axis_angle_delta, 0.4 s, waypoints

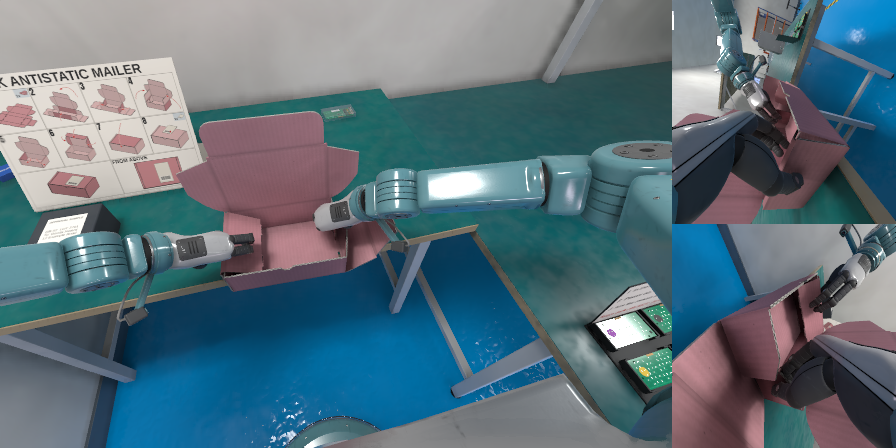R 537 -114 48, 58 -14 -81, 12 99 -9, 0, tips 15 41 123, 21 53 125, 4 53 125. L 497 104 64, 50 -19 -85, 2 98 -20, 39, tips 15 -22 124, 21 -77 125, 5 -74 125. Base. Head -14 52. Camera 144 -19 547, 60 -15 -78, -25 -97 0

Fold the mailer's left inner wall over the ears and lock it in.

right position: -0.2 -0.1 -0.6; rotation: -0.18 0.98 -0.06 0.8; gripper: 0.0; thumb: 1.0 3.1 -1.8; index: -0.2 -2.2 -1.2; middle: 0.0 -0.6 -0.3
left position: 2.0 0.4 -1.9; rotation: 0.64 -0.76 0.10 18.2; gripper: 2.7; thumb: 0.0 -0.7 -0.1; index: 0.0 0.6 0.0; middle: 0.0 0.3 0.0
base: 0.0 0.0 0.0
